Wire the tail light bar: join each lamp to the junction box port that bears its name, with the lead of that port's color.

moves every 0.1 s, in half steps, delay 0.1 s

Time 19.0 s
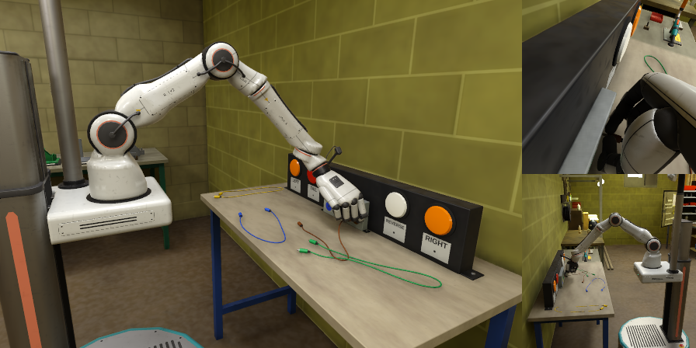C514 R582603511531593521546505411000t522553654i526578657m509564589r486561579l468560572e470475498

R490496492t503516492i504482488
R482498487
R475498483502502498500t500511495i503486491m500500499l500500499
R469498481502504498500t500507497i502490494r500501498
R465498481502504498500t500505498i502491495r500501499
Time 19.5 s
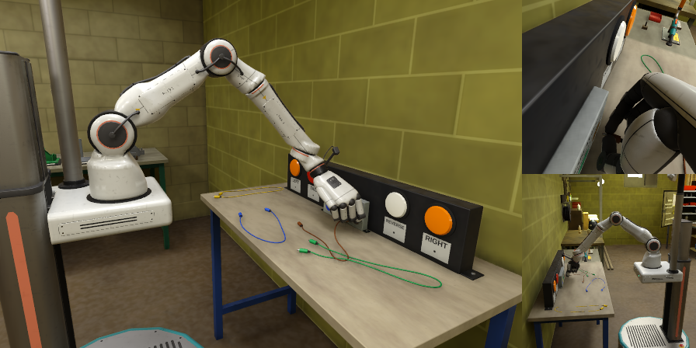C514 R578603508533592522545505411000t522552654i526578657m509564589r486561579l468560572e468471497

R469498481502504498500t500506498l501500500
R476498485500504498500
R484498490500502498500t500507497i502491494l501500501
Rt500506497i501492495m500500501r500499500
hold
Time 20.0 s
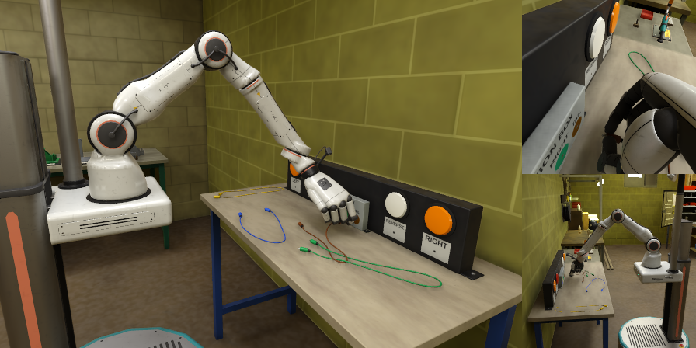C514 R572602505535591522543505410000t522552654i527577656m509564588r486562579l468560572e465468496

hold
hold
hold
hold
R490492488496496500500
R481490479494490502500
